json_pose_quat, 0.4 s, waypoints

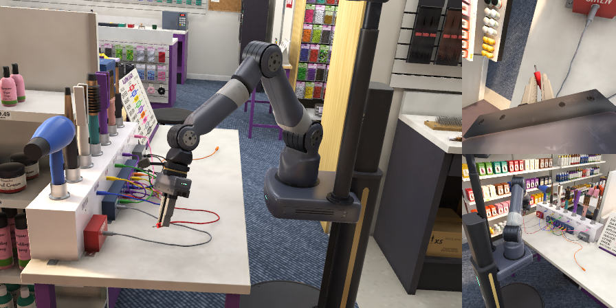R 482 446 103, 16 40 -90, 58 -78 -25, 11. Base. Camera 350 1421 661, -3 -94 -35, -100 0 7
{"arm": {"position": [0.482, 0.446, 0.103], "rotation": [0.174, -0.933, -0.283, -0.138], "gripper": 0.011}, "base": [0.000, 0.000, 0.000]}

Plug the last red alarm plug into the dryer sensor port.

{"arm": {"position": [0.587, 0.425, 0.121], "rotation": [0.201, -0.962, -0.013, -0.187], "gripper": 0.000}}
